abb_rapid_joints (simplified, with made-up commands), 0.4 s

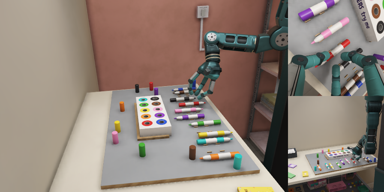R joints 39 -1 96 34 -102 35, 401 -150 73, 45 -14 -88, 16 -96 23, 27, tips 0 -24 152, 18 10 151, -18 10 151. Torso joints 811. Camera 947 638 498, -32 -85 -41, -93 38 -6
MoveAbsJ [39.1,-0.6,95.9,34.1,-102.1,35.1], v10, fine, tool0;
g_MoveTo 26.7;
Set_thumb [0.0,-23.9,151.8];
Set_index [17.8,10.3,151.0];
Set_middle [-17.8,10.3,151.0];
Set_torso [811.4];

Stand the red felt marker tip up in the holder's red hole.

MoveAbsJ [38.9,-0.6,95.4,33.9,-101.7,35.1], v10, fine, tool0;
g_MoveTo 31.6;
Set_thumb [0.0,-24.0,152.6];
Set_index [20.9,12.5,152.1];
Set_middle [-20.9,12.5,152.1];
